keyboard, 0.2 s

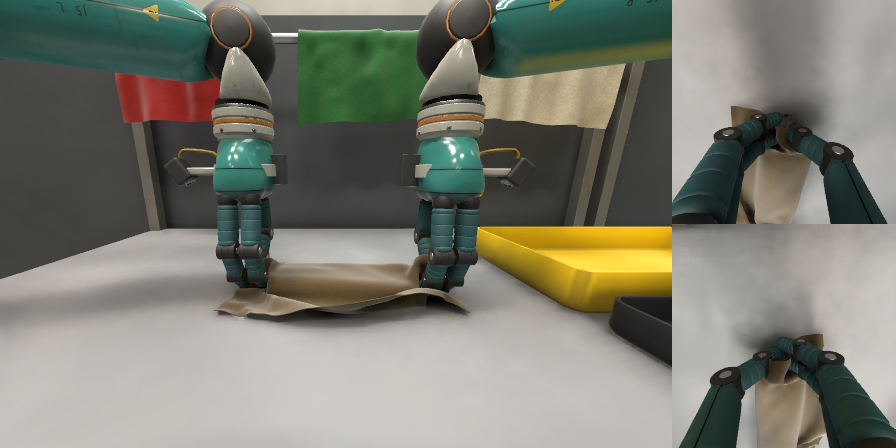R 110 117 246, -1 100 -3, 0 -3 -100, 0, tips 0 -9 146, 12 0 146, -12 5 147. L -94 116 263, 1 100 -2, 1 2 100, 0, tips 0 7 146, 12 -9 148, -12 -10 147. Base. Head 0 13. Camera 134, 0 22 98, 100 0 0

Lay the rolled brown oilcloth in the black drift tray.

R> r3 thumb 0 2 -2 index 0 -1 -1 middle 0 -2 -1 L> r4 s1
